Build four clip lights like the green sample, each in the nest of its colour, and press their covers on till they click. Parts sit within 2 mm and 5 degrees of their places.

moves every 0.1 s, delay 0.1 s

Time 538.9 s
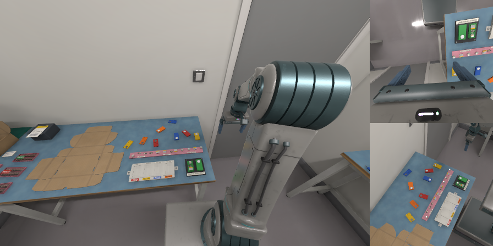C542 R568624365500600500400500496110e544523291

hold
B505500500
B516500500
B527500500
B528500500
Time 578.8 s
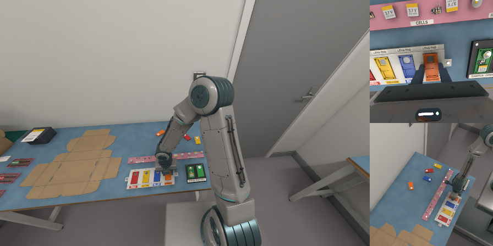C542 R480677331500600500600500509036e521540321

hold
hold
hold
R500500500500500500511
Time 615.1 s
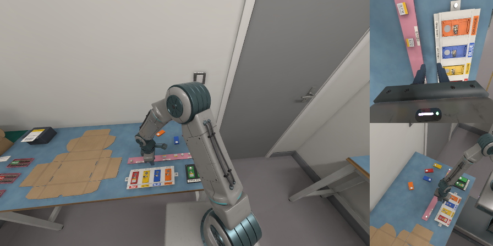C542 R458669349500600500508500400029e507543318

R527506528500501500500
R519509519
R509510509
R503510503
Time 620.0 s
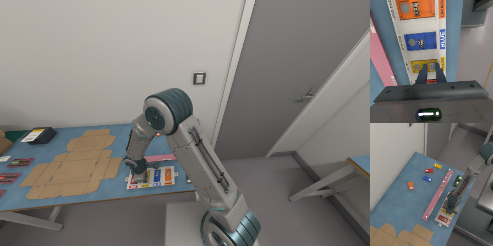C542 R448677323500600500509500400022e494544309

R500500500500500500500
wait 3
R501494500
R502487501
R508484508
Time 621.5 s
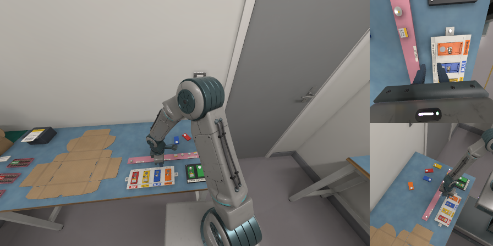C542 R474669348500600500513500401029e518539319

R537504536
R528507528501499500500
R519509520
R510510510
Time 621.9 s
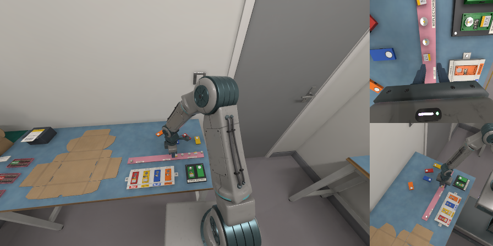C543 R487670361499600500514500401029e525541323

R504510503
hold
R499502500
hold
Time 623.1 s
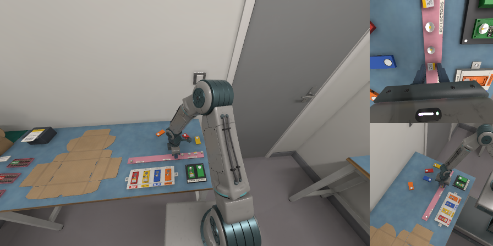C542 R489678363500600500516500401029e524545328

R500499500500500500489
hold
R500500500
hold
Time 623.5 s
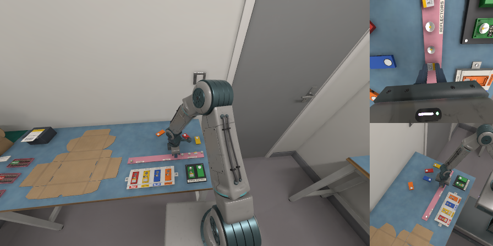C542 R489678363500600500516500401020e524545328

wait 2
R500494500
R500488499500501500500
R498485496500509500500
R495487492500519500500
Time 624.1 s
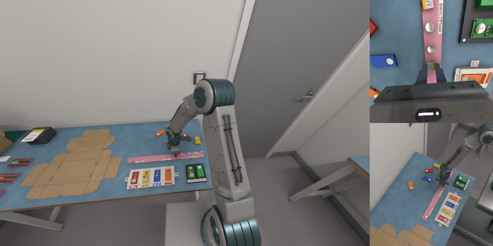C542 R489675363500600500514501401020e524544327

R491490486499532500500
R488492482499542500500
R487494479499549500500
R486494478500552500500
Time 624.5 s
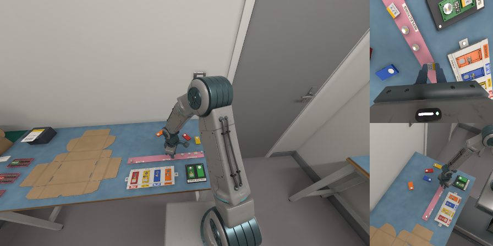C543 R485671357500600500466500406020e520540320

R486495478500553500500
R486496478500553500500
R486497478499553500500
R486498478499552500500
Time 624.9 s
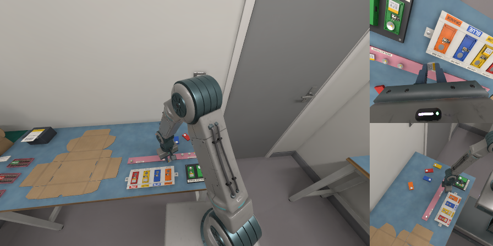C542 R480669348500600500411500454020e510536311

R486499478499552500500
R486499478500553500500
R486500478500553500500e477499473
R486501478500553500500
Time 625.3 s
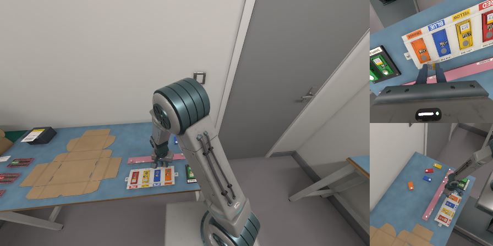C543 R474669339500600500404500527020e501535302

R486502478499553500500
R486502478500553500500
R487503479500550500500
R488505481500545500500
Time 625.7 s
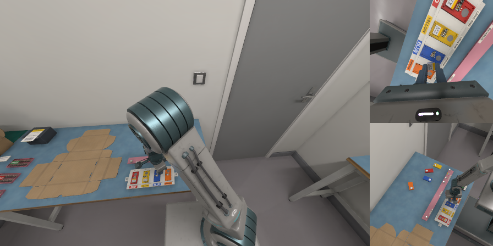C543 R468669330500600500447500585020e492535291

R492507486500535500500
R495508491500524500500
R497509495500512500500
R499510498
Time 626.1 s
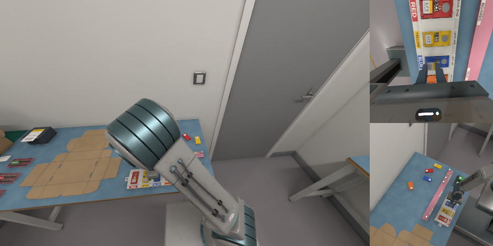C542 R465672325500600500489500599020e486537285

R500508500
R500504500
hold
R500500500
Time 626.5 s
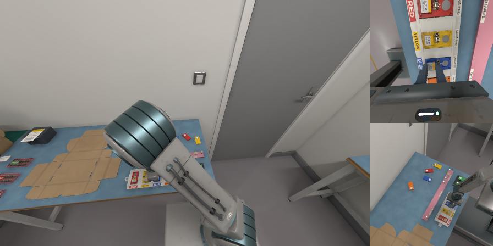C542 R464675325500600500490500600020e484539286

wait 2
R500502500
R500504500
R500505500
R500504500
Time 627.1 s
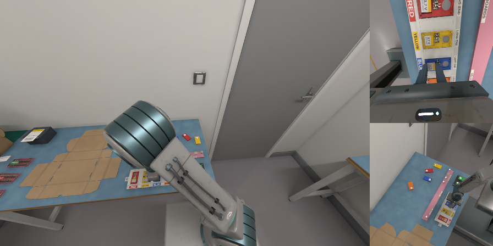C542 R464676325500600500490500600020e484539287

hold
hold
hold
R501500500500501500509
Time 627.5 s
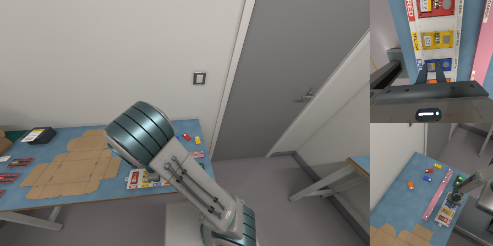C542 R464677325500600500490500600020e483540288

hold
hold
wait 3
R500493500
R501487501
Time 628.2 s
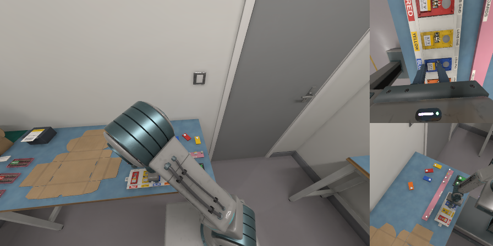C542 R464677325500600500491500600029e483540288

R509485507500499500500
R519488514500498500500
R532490524
R542492531500498500500
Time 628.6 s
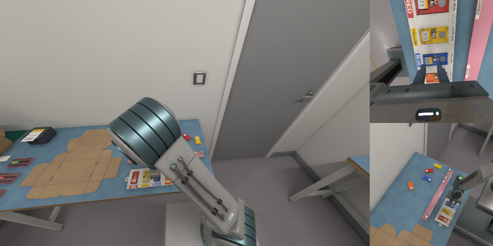C543 R469671329500600500489500599029e490536288

R548494536500497500500
R550496538500497500500
R551497538500497500500
R551498538500497500500
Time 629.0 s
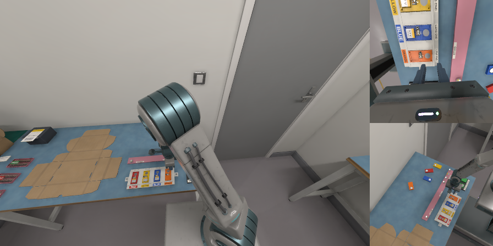C543 R486669341500600500486500599029e497535296

R551500538500497500500
R551502538500497500500
R549503536501497500500
R544504532501497499500
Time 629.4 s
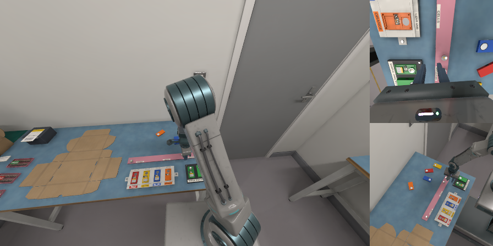C542 R510669358499600500481500598029e510537311

R533506524
R522509517500498500500
R511510509500499500500
R504510503
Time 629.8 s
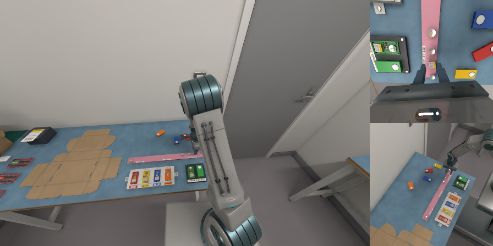C543 R522671366500600500479500598029e514539318

R500506500
hold
hold
hold
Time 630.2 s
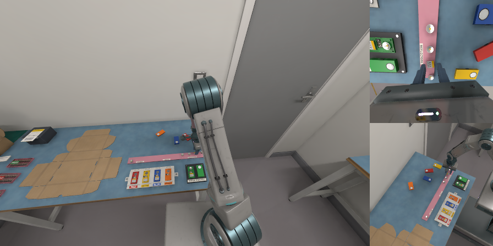C543 R523674367500600500478500598029e514541320

R500504499500499500500
R500507498
R501509498500499500500
R500508499
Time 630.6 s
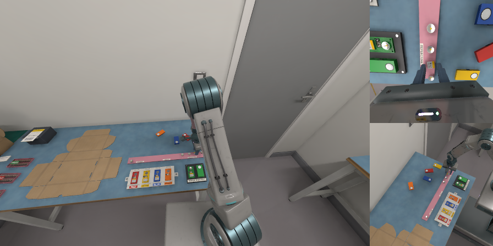C542 R523675367500600500478500597029e514542321

R500505500
hold
hold
R500500500500500500489
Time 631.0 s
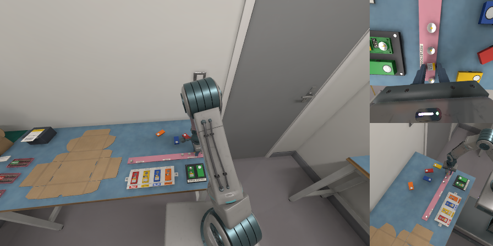C542 R523678367500600500477500597029e515543322

hold
hold
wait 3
R500494499
R499487498
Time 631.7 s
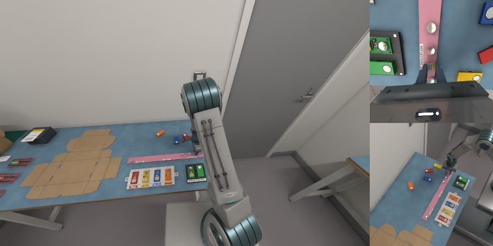C543 R523678367500600500477500597020e514543322

R492483492
R484484484500502500500
R472487473500503500500
R463490464500504500500
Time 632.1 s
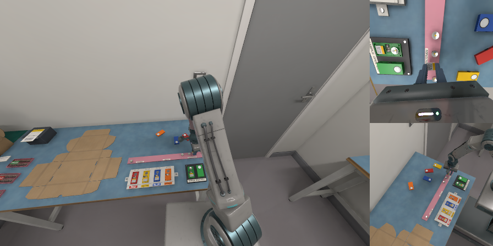C543 R519671362500600500479500598020e513539316

R457493458500504500500
R455495456499504500500
R455498456499504500500
R455500456500505500500
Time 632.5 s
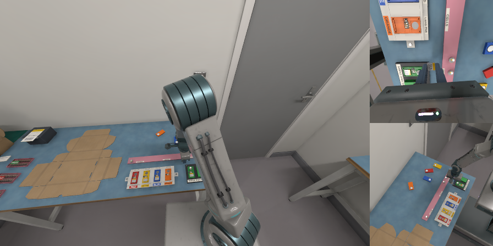C542 R501668346500600500484500599020e505534303

R457502458500505500500
R462504462500504500500
R471508471499503500500
R480511481
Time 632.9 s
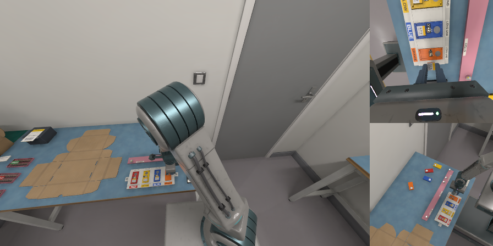C542 R484670330501600501490499600020e497533291

R490512491
R497511497500500501500
R500507500
hold
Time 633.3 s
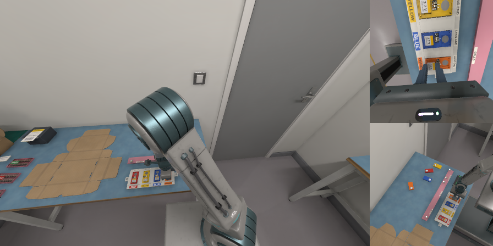C542 R480674326500600500491500600020e493535291

hold
R500500500
hold
R500502500
R500504500
R500505500
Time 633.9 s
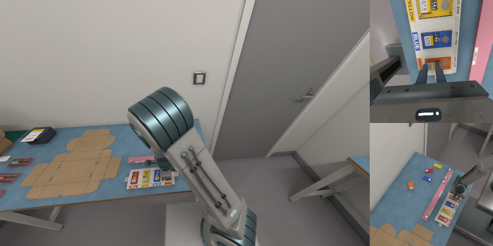C542 R480675326500600500491500600020e492536292

R500504500
hold
hold
hold
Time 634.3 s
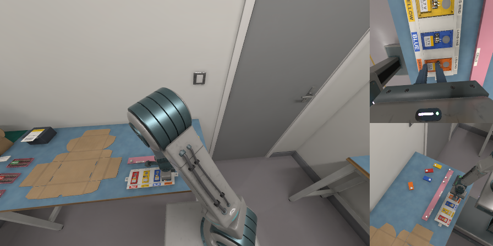C542 R480677326500600500491500600020e492537293

R500500500500500500509
hold
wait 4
R501493500
R499487501
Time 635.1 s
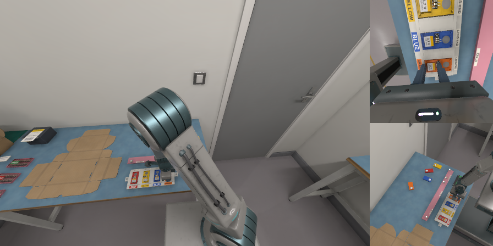C542 R480677326500600500491500600029e492537293

R491485504
R479488508500500500497
R466490514
R456492519
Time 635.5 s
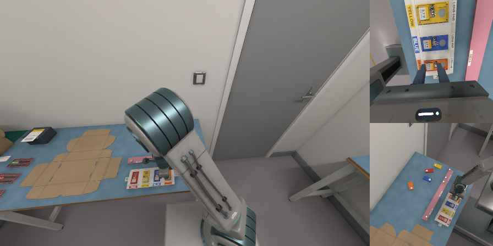C542 R476671328500600500491500600027e492535289

R449494521
R446496523
R446498523
R446499523
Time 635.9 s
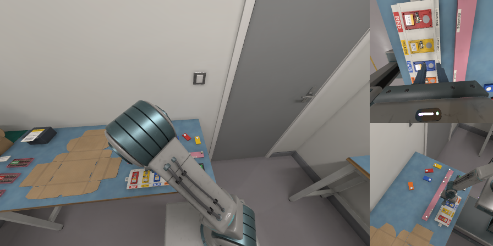C542 R457669336500600500491500600026e482541288

R446500523
R446501523
R449503522
R454505520
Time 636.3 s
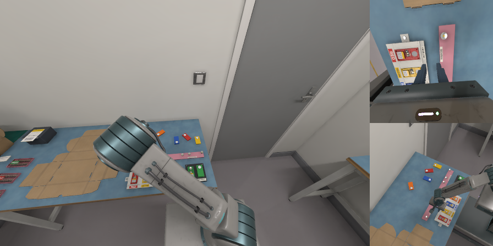C542 R435669346500600500491500600026e471552291

R465507515
R476509510
R488510505
R496510502
